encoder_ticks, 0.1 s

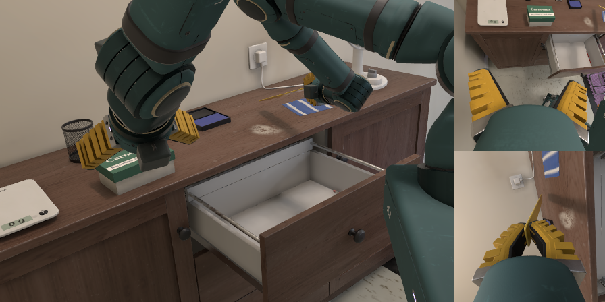R joints 12 63 -68 129 7 -78 -43, 295 -657 360, 45 -87 -20, -5 20 -98, 1. L joints -11 22 0 123 65 20 68, 519 10 499, 36 -65 -67, -86 -51 3, 87. Torso joints 93. Camera 308 532 734, 17 -89 -42, -99 -15 -8
2190,2767,1278,3518,2130,1166,1563,1,1928,2299,2046,3446,2787,2276,2826,87,93

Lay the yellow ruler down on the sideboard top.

2269,2856,1333,3425,2189,1115,1552,0,1928,2299,2045,3446,2786,2278,2826,87,93
